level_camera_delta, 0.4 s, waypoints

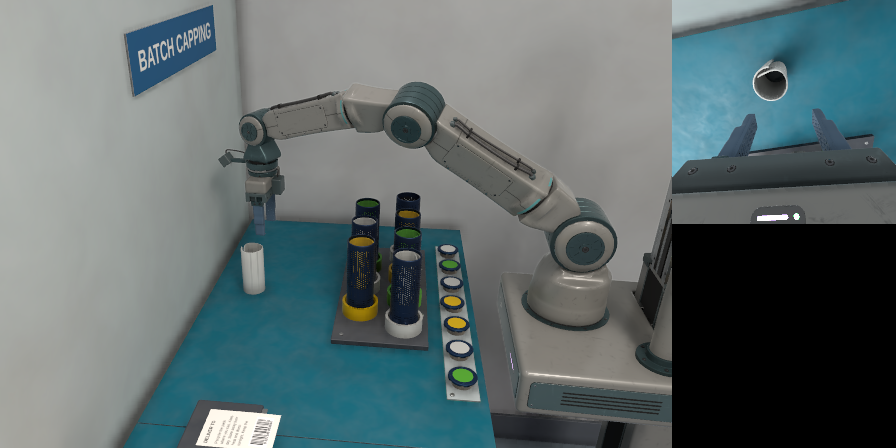R -157 586 1236, 1 100 0, 20 0 98, 67. Base. Camera 756, 0 43 90, 100 0 0

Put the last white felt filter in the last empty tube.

R465524490499500500500 B501500500
